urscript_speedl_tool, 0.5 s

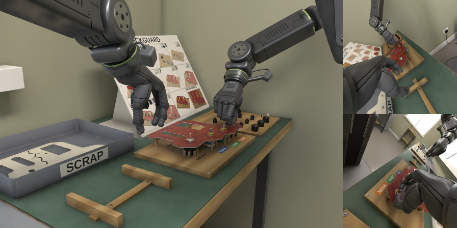R 158 243 774, -3 100 -5, -48 -6 -88, 3, tips 14 27 90, 16 51 90, 6 36 57, -8 33 52, -18 33 47. L -38 164 532, 0 100 0, -52 0 -85, 40, tips 13 -13 104, 20 -66 105, 6 -65 105, -8 -34 56, -18 -33 50. Base. Camera 273, 0 26 96, 100 -1 0

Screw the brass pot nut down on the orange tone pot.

speedl(in_tool([0.001, -0.001, 0.000, 0.00, 0.01, 0.04]), a=5) # right
rq_move(236) # right
set_thumb([-0.002, -0.015, 0.006]) # right
set_index([-0.002, 0.012, 0.003]) # right
set_middle([0.000, 0.000, 0.000]) # right
set_ring([0.000, 0.000, 0.000]) # right
set_little([-0.001, 0.000, 0.003]) # right
speedl(in_tool([0.000, -0.001, 0.000, 0.00, 0.00, 0.00]), a=5) # left
rq_move(130) # left
set_thumb([0.000, 0.000, 0.000]) # left
set_index([0.000, 0.000, 0.000]) # left
set_middle([0.000, 0.000, 0.000]) # left
set_ring([0.000, 0.000, 0.000]) # left
set_little([0.000, 0.000, 0.000]) # left
set_base([0.000, 0.000, 0.000])
